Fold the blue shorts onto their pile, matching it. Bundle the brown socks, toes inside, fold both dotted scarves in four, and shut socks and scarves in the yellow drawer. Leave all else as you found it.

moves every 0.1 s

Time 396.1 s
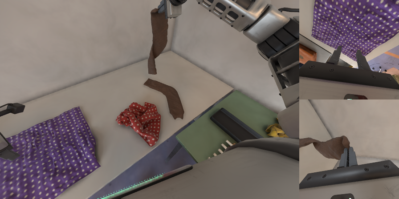C551 R513527403467545583483411542003e586527317 L388592269472595491581519444045e373529209 E483552

hold
hold
hold
hold
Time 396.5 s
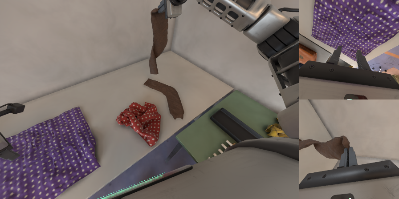C551 R513527403467545583483411542003e586527317 L388592269472595491581519444045e373529209 E483552

hold
hold
hold
hold
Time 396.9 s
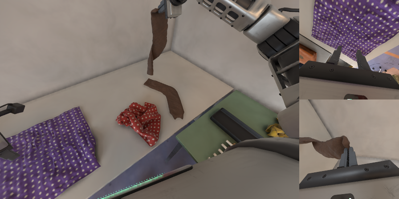C551 R513527403467545583483411542003e586527317 L388592269472595491581519444045e373529209 E483552

hold
hold
hold
hold
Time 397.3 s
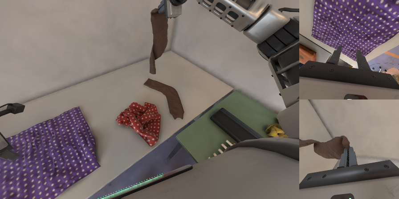C551 R513527403467545583483411542003e586527317 L388592269472595491581519444045e373529209 E483552

hold
hold
hold
hold
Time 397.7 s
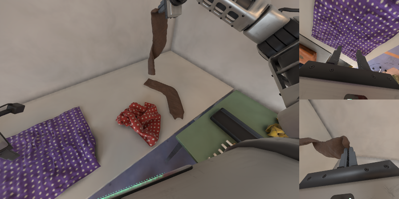C551 R513527403467545583483411542003e586527317 L388592269472595491581519444045e373529209 E483552

hold
hold
hold
hold
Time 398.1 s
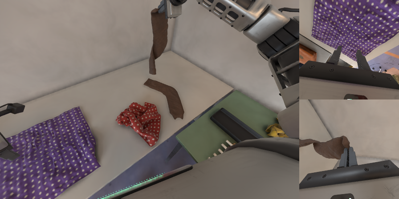C551 R513527403467545583483411542003e586527317 L388592269472595491581519444045e373529209 E483552

hold
hold
hold
hold
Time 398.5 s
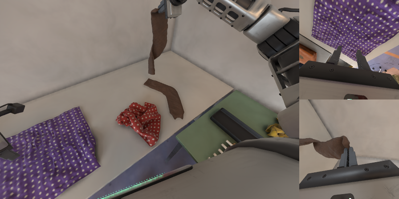C551 R513527403467545583483411542003e586527317 L388592269472595491581519444045e373529209 E483552

hold
hold
hold
hold
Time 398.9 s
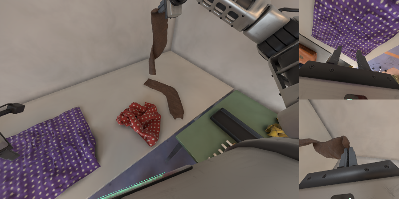C551 R513527403467545583483411542003e586527317 L388592269472595491581519444045e373529209 E483552

hold
hold
hold
R495500498
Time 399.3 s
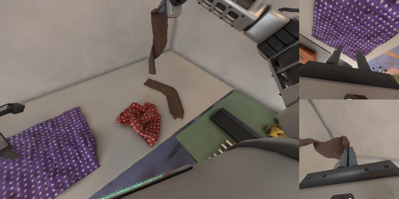C551 R513527403467545583483411542003e586527317 L388592269472595491581519444045e373529209 E483552

R490500496
R483500493
R478500491
R475501490
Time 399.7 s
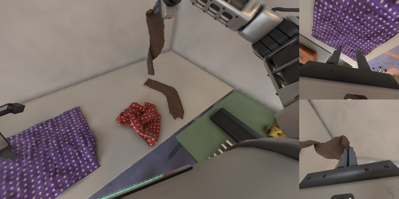C551 R508527400467545583484411542003e582527319 L388592269472595491581519444045e373529209 E483552

R475501490
R476502491
R477502491500501500500
R479503492
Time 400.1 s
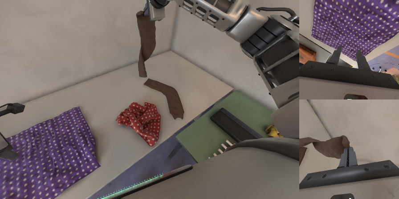C551 R497528396468545583484411542003e575527321 L388592269472595491581519444045e373529209 E483552

R480503493
R482504495
R483504495
R485504495
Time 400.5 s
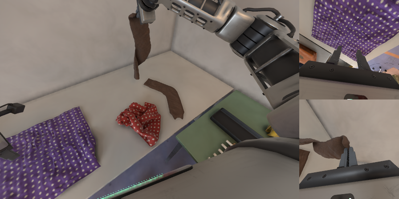C551 R488530393468546583484411543003e569527323 L388592269472595491581519444045e373529209 E483552

R487504496
R488504497501501500500
R489505498e492499502
R490506498
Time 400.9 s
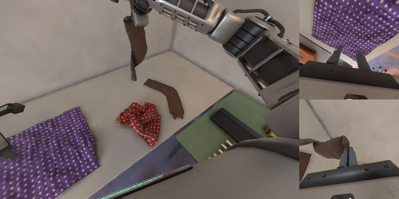C551 R483532392469545584484411542003e565528323 L388592269472595491581519444045e373529209 E483552

R493505499500500500500
R495506500
R496505501
R497506501500501500500
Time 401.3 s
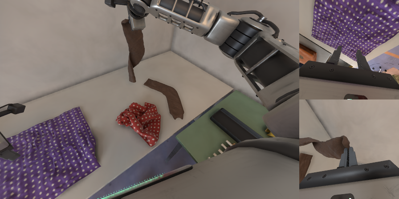C551 R480535392469545584484411542003e563529324 L388592268472595491581518444045e373529209 E483552

R499507502499501500500
R501509504499501500500
R503511505499502499500
R505512505499502499500
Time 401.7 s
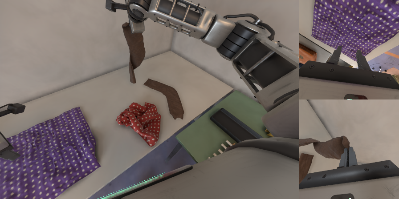C551 R480538393471547584485412544003e562530324 L388592269472595491581519444045e373529209 E483552

R506513506498502500500
R508514507498502500500
R508513506
R508511506499501499500
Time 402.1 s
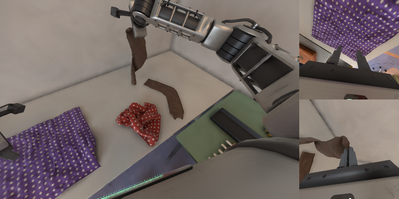C551 R483544396474549583486413547003e563533324 L388592269472595491581519444045e373529209 E483552

R508510506
R508510506499500500500
R509510506499500500500
R509509507
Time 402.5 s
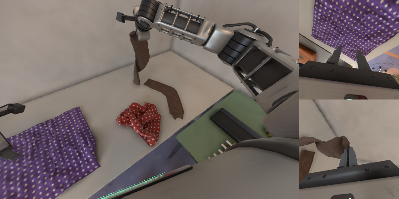C551 R487548398475550582485414548003e565534323 L388592269472595491581519444045e373529209 E483552

R509509507499500500500
R510509507
R511508508499500499500
R512508508
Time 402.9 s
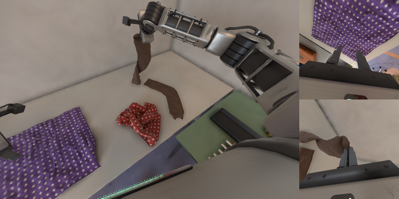C551 R490552401475552582485414549003e567536323 L388592269472595491581519444045e373529209 E483552

R512508508
R512508509
R513508509499500500500
R514507509
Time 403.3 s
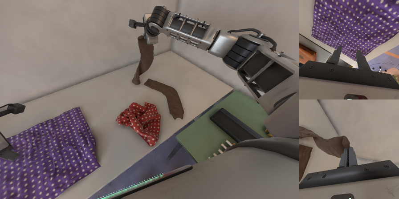C551 R497556405475553581484415550003e570537322 L388592268472595491581519444045e373529209 E483552

R514506509499500500500
R512506509
R511505508
R508503506
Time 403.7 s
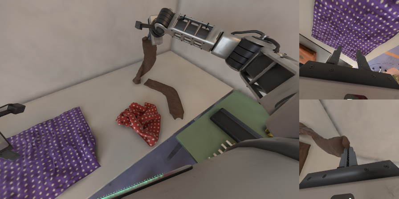C551 R502558409475553581484416551003e573538321 L388592268472595491581519444045e373529209 E483552

R506502504
hold
hold
hold
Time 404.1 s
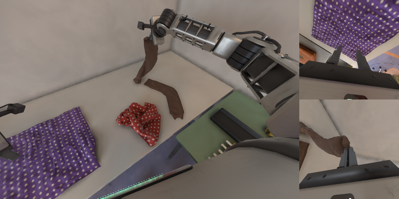C551 R504559410475553581484415551003e573538321 L388592269472595491581519444045e373529209 E483552

hold
hold
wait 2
R503500500499500499500
R508501500
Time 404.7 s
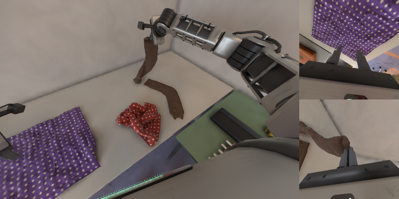C551 R504559410475554580484416552003e573538321 L388592269472595491581519444045e373529209 E483552

R514501501499499500500
R518502500499498500500e514496497
R521503499498498500500
R522503498498498499500
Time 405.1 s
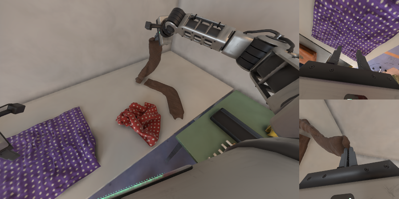C551 R512560410474556578482417553003e579537319 L388592269472595491581518444045e373529209 E483552

R522503497498498499500
R522504495498498499500
R521505493498497499500
R520505492497497499500
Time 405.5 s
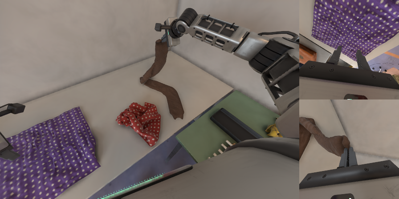C551 R521562408472559576479419555003e587537316 L388592269472595491581519444045e373529209 E483552

R519505491497497499500
R519505490497496499500
R519506488497496499500
R519506488496497498500
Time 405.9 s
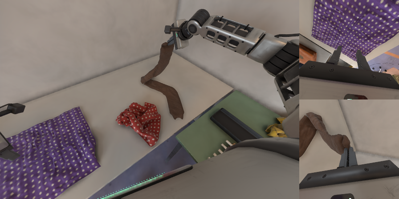C551 R530564403469563571475422558003e595536311 L388592269472595491581519444045e373529209 E483552

R516506488497497498500
R514505489498497499500
R510504491498498500500
R506502494498499499500
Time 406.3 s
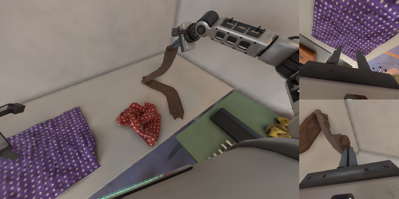C551 R535566399467566568472425559003e600536307 L388592269472595491581519444045e373529209 E483552

R502501497
hold
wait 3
R501500501
hold
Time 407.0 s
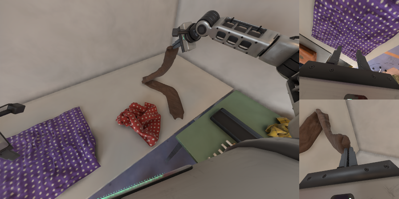C551 R536566398468566568471425560003e601536307 L388592269472595491581519444045e373529209 E483552

hold
hold
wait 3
R502501496
R503501492499499500500
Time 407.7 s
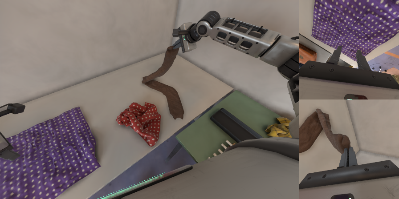C551 R536567397468566568471425560003e601536307 L388592269472595491581518444045e373529209 E483552

R505501487498499499500
R506502482497499498500
R507503479496499498500
R506504478495499498500
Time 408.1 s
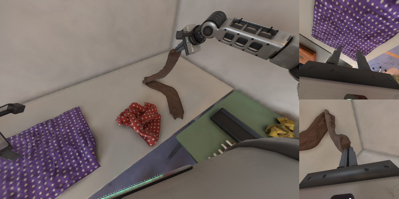C551 R539567389469570564469429563003e605535303 L388592269472595491581519444045e373529209 E483552

R505504479495499498500
R505505480496499498500
R504506481496499498500
R503507482495499498500
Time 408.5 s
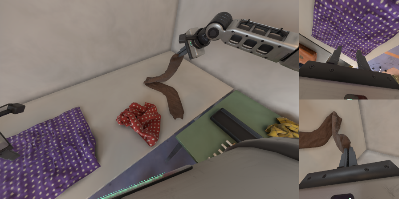C551 R541570381470575559466434567003e609534299 L388592269472595491581519444045e373529209 E483552

R502508483495501498500
R501509484496502498500
R500511485496503498500
R500513485496503498500
